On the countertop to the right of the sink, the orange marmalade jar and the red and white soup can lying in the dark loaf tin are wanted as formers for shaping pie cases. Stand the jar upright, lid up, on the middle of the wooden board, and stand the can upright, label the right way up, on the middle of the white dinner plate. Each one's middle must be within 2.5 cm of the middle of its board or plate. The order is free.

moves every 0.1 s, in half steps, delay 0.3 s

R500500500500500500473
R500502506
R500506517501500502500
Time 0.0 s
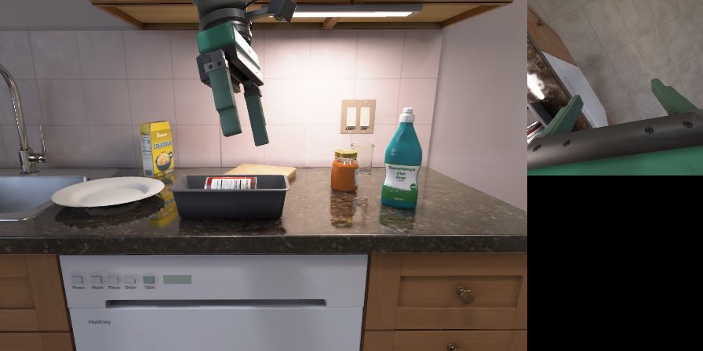C514 R494515354520593470472476407110e484448286

R499514535503498507500
R500522554506496515500
R498528572511496523500
R496530583514494529500e532546548
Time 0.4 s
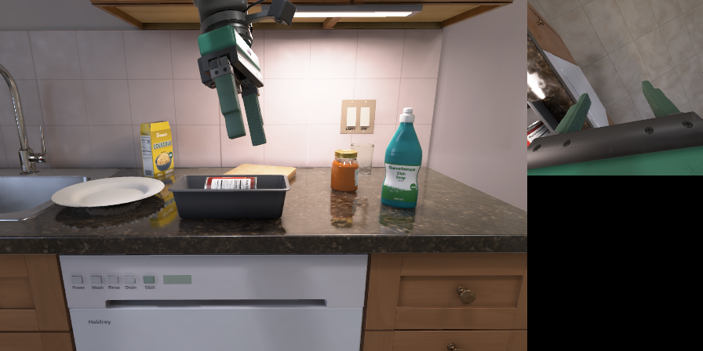C514 R494516358519594470473476407083e486450289

R494532588515492533500e530550555
R495532590516492535500e528556554
R495532590518494536500e524560555
R494532588518494536500e519560555
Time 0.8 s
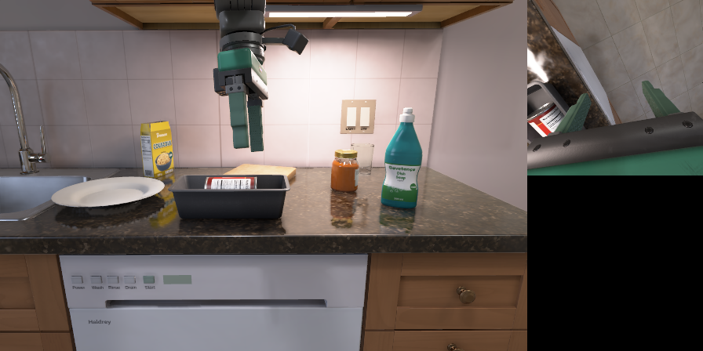C514 R494522374501598478482479404083e493459300

R495532590518492536500e517562564
R495530590516492535500e512564564
R494528588516492535500e508558570
R494528588518494534500e503554568
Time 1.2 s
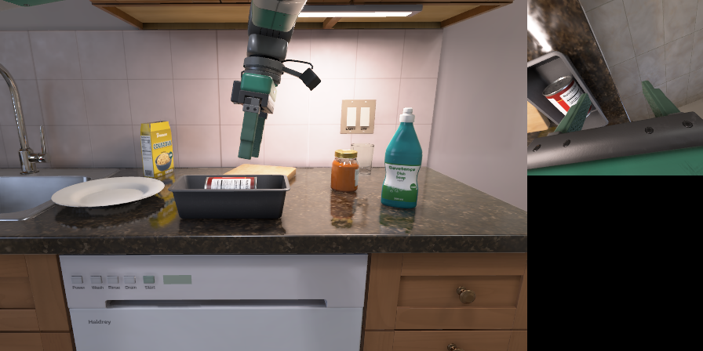C514 R492529392477597489491487401083e497471312

R496528583517494532500
R498524576513496527500
R498520561509496518500
R500514543
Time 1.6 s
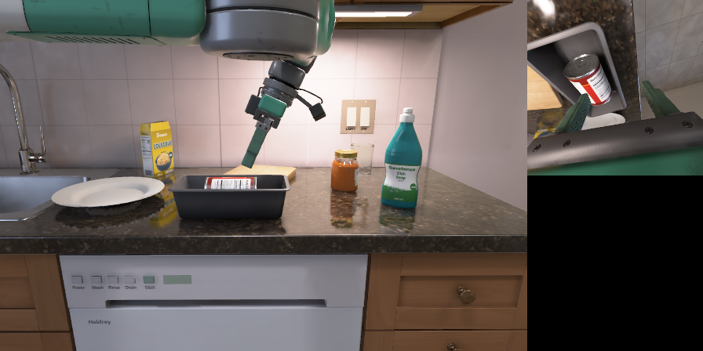C514 R491534410454589497498496400083e498483327

R501508523503500501500
hold
hold
R500500500500500500495
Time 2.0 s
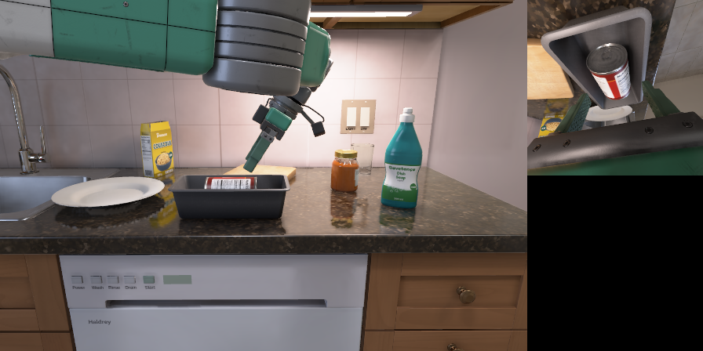C514 R491537419447585500500500400083e497488336

R496506500
R489516500
R480530499e499508492
R474542499
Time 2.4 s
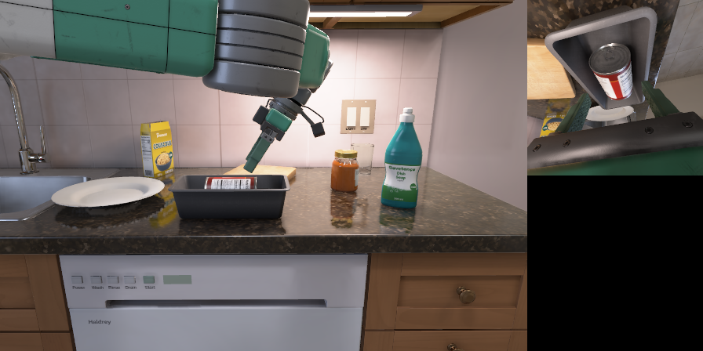C514 R491538419447585500500500400078e497488336

R472546500
R472544500
R478536500
R483528500
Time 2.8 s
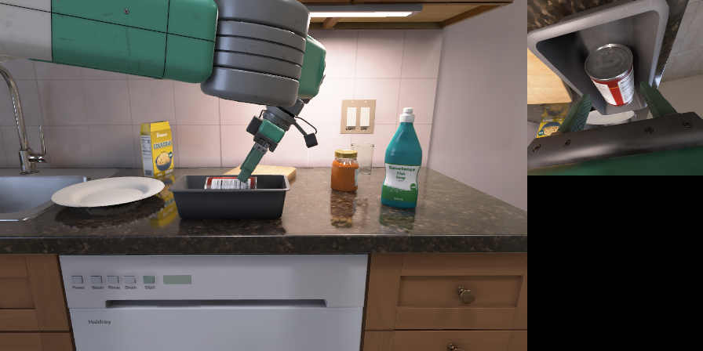C514 R486545419447585500500500400078e496492335

R487522501
R489516500
R493510498
R496506500
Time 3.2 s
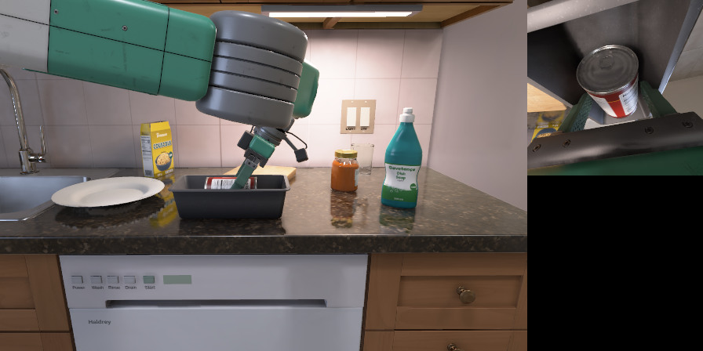C514 R482552419447585500500500400078e495496335

hold
hold
R500502500500500500490
R500500500500500500490
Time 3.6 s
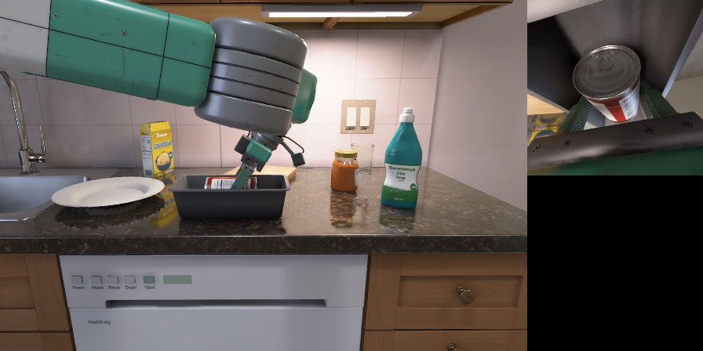C514 R481553419447585500500500400078e495497335

R500500500500500500490
R500500500500500500490
R500500500500500500490
hold
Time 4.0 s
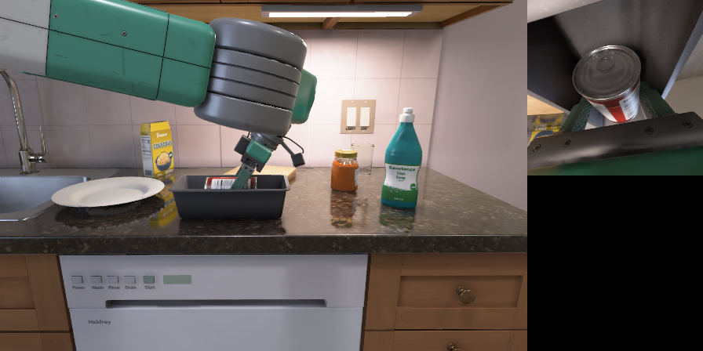C514 R481553419447585500500500400074e495497335

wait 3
R500490500
R500474500e504480500
R500446500e507466497
R503424501501498497500e508456493
R503404501507494491500e509448490
R503398503512488482500e508442488
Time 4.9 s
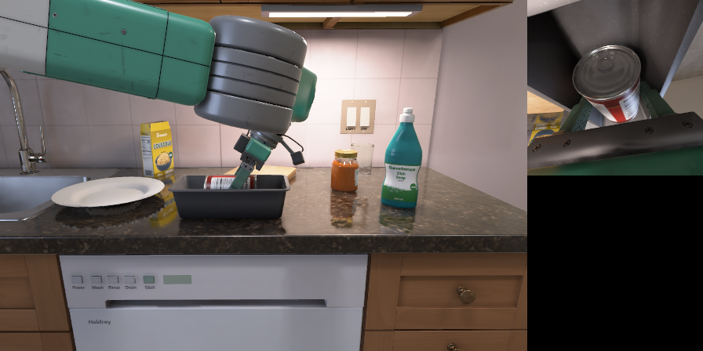C514 R481550419447585500500500400074e496493334

R498408505516484476500e506442489
R488422507518482474500e504450488
R469440510519480471500e502456488
R454458514519480471500e501462491
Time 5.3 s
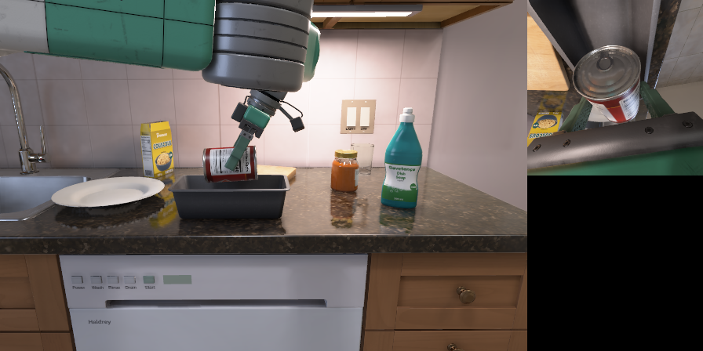C514 R481532419455589503506506400074e498482332

R438478518519480473500e500474500
R435492519519480473500e500482504
R431500521519480471500e499482513
R430504519519480471500e497482520
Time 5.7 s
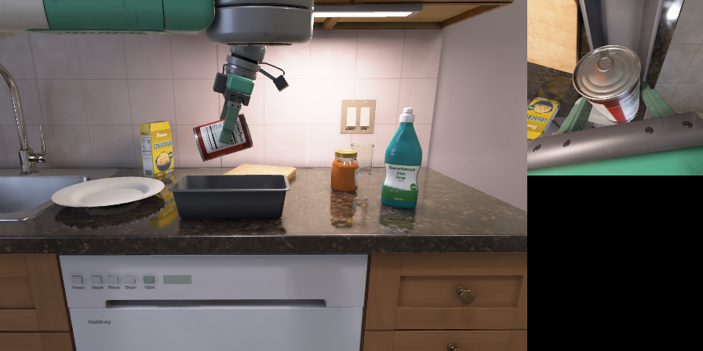C514 R474521422474596510521516404074e498474330

R430506519519480473500e496480523
R432504518519480473500
R431502521519480471500
R431502521519480471500
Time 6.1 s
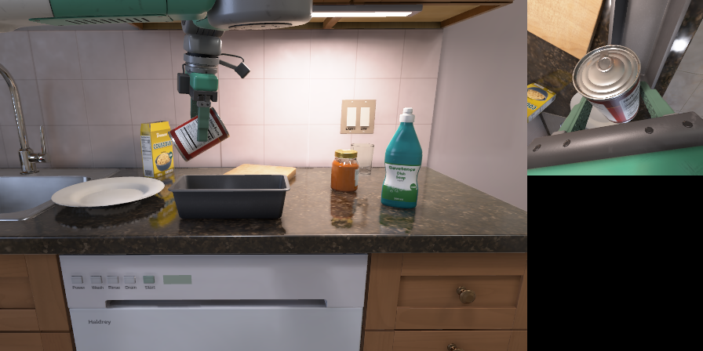C514 R462521425489598519536522409074e498472333

R431504521519480471500
R428502520521480472500
R428500520521480472500
R428500520519480471500
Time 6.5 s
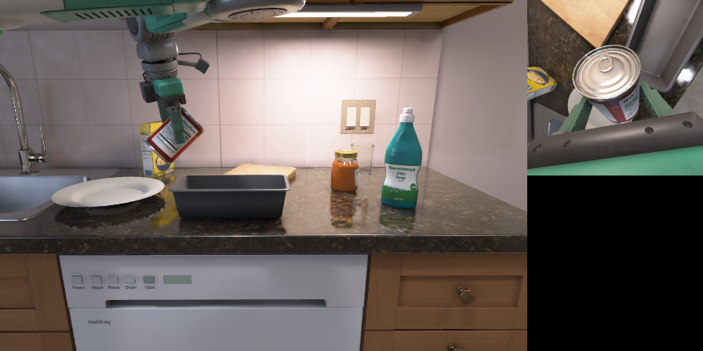C514 R446523430507594534555524420074e495467344

R429502521519480471500
R429502521519480471500e456478590
R428502520519480471500e447482594
R426500520519480471500e440484594
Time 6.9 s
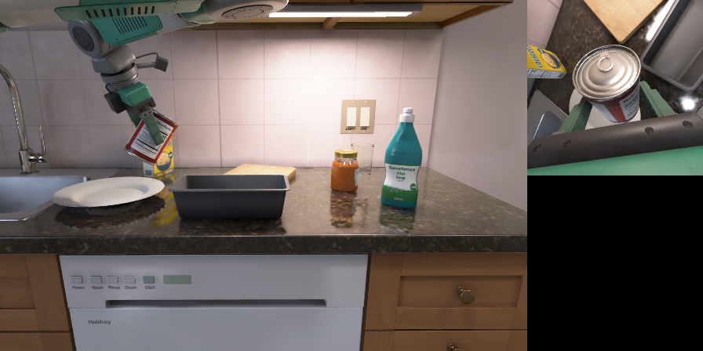C514 R431524434520585549571522433074e490463359

R428508520519480471500e433494593
R432516518519482471500e428502591
R440530517519482473500e425514583
R449544513518482474500
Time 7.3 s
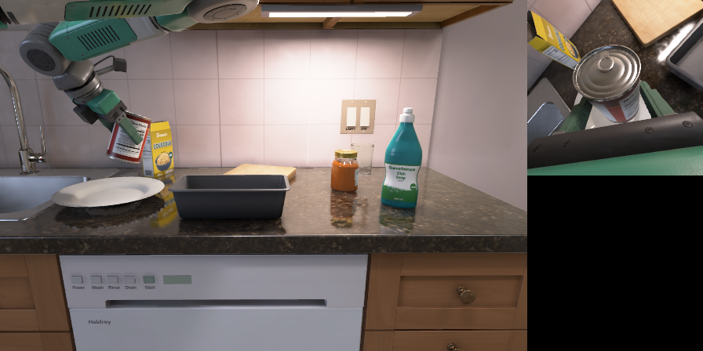C514 R417525438529572563583514446074e478460379

R467560509515484479500
R483568505509490486500
R494558500505494491500
R498538501
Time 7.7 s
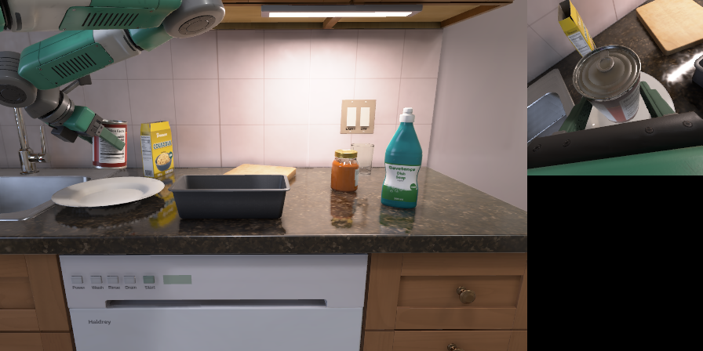C514 R405532441532557575591503458074e464465394

R500518500
hold
hold
hold
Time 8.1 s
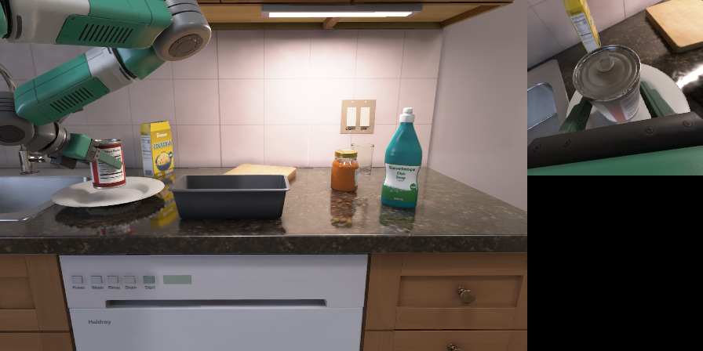C514 R403543442532553579593500462074e461471397

hold
R500508500
R500516500
R500524500
R500524500
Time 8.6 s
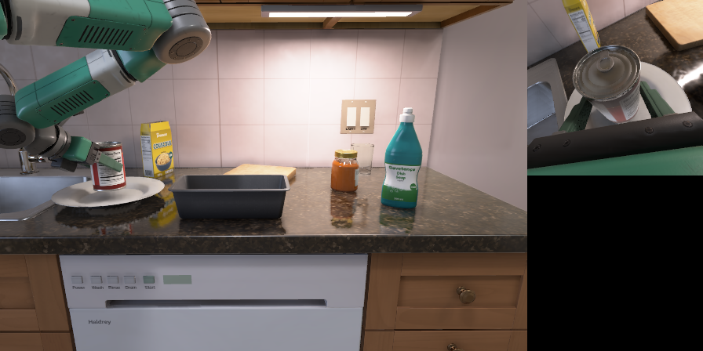C514 R404543442532553578592500462074e461472397

R500522500
R500516500
R500508500
hold
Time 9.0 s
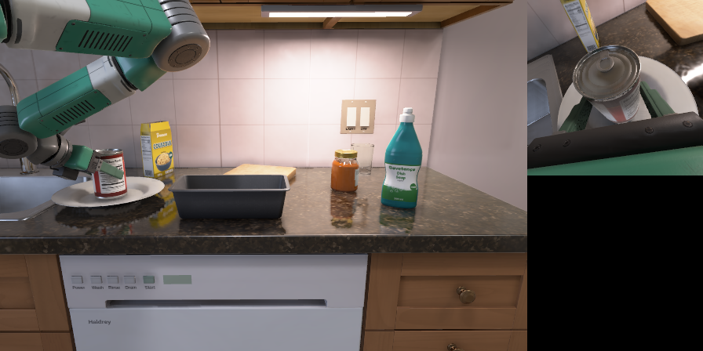C514 R404549442532553578592500462074e460475398

hold
R500506500498500501512
hold
R500504500
hold
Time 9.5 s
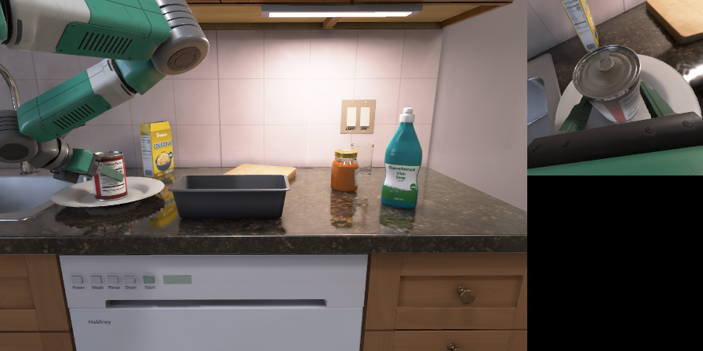C514 R404549442533552579592500462074e460476398

R499494496500500500523
R498484494
R495466487
R492444480
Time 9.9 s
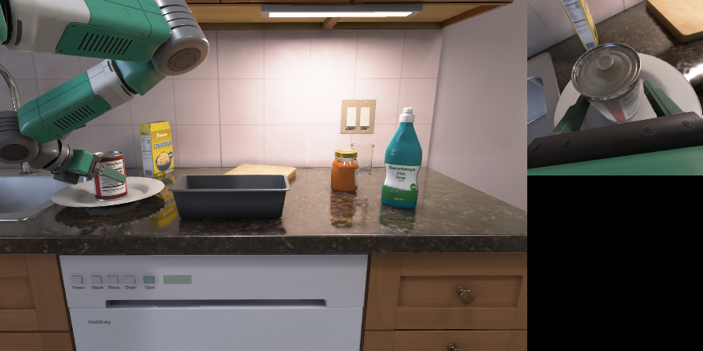C514 R404550442532553578592500462096e460476398

R491426471500502500500
R495412470500506500500
R511414472500508500500e503434486
R533428481500510500500e511414474
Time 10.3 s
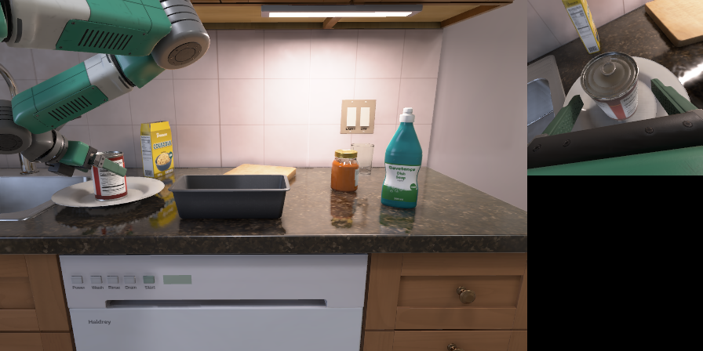C514 R402541439532553578592500462109e461470397

R561448491500512500500e532424455
R587470502500514500500e559454436
R605484510500514500500e574482419
R614492516500516500500
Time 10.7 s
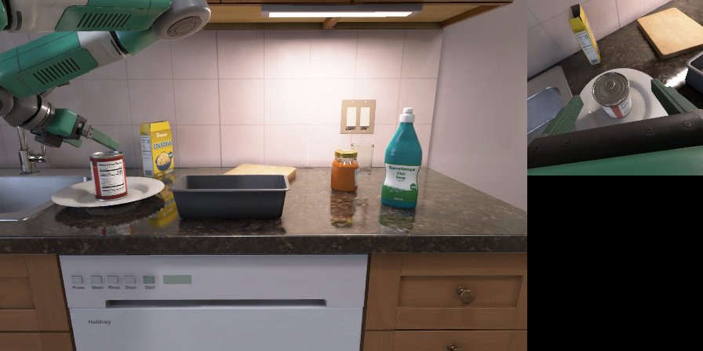C514 R406525434537553576590500457109e464456391

R618494516500516500500
R615494515502516499500
R615494513500516500500e549494416
R614494516500516500500e542500421
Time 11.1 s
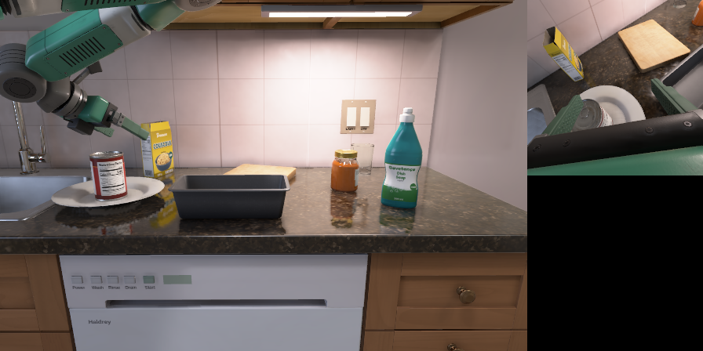C514 R427522436544553572585500447109e479452375

R614494516500516500500
R614494516500514500500e531510430
R615494515500514500500e531526432
R615494513500516500500e523520444
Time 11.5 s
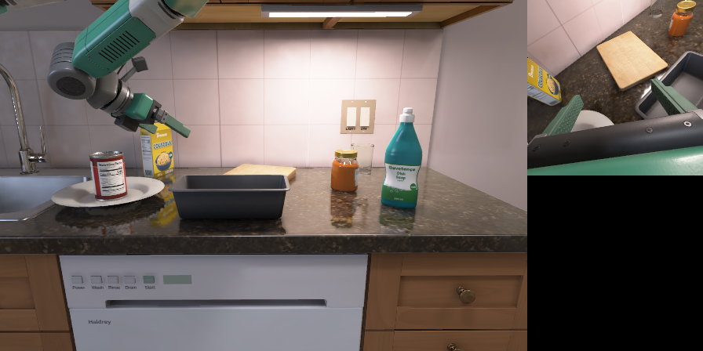C514 R451521439552553566579500438109e487451359

R615494513502516499500
R615494515502516499500
R615496515500516500500
R614494516500516500500
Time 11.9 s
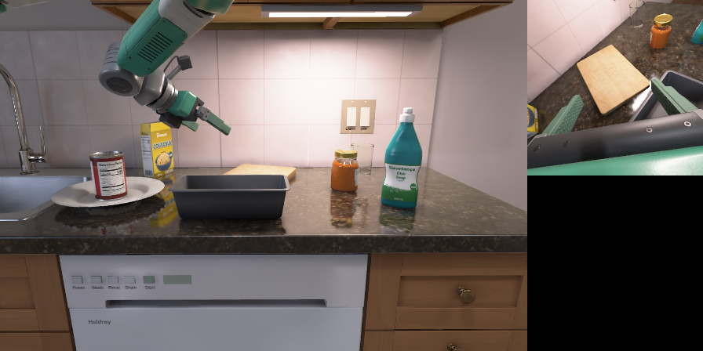C514 R474520442559554560571500430109e492454346

R613494514500516500500
R615494513500516500500
R613498514500516500500
R612504516500514500500e501510508
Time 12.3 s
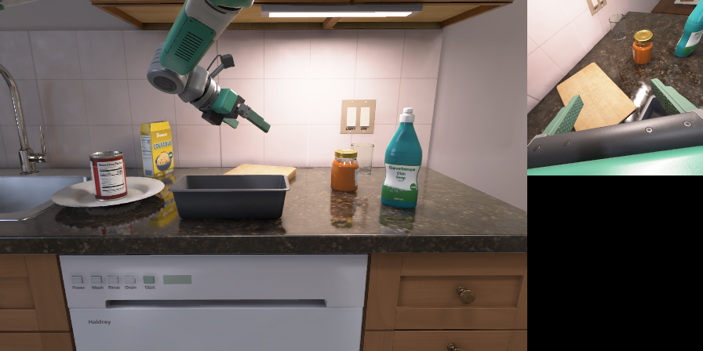C514 R498519446565553553563500422109e494455342

R606518518500514500500
R601534523502514499500
R585550525500512500500
R568558525499508498500
